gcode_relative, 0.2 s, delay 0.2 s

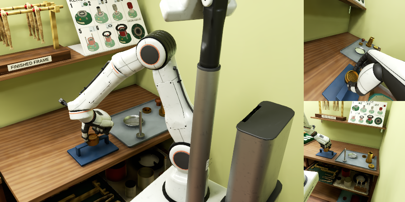R 587 -25 96, 32 0 -95, 5 -100 2, 27, tips 21 34 176, 21 101 178, 9 64 89, -15 61 79, -31 60 72. Base. Camera -371 759 923, 54 -69 -47, -78 -62 2

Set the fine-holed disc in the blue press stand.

G91 G1 X0.0 Y0.0 Z0.0 A0.0 B0.0 C0.0 S31.3
M100 (thumb) -0.2 -2.1 0.0
M100 (index) -0.3 2.0 0.0
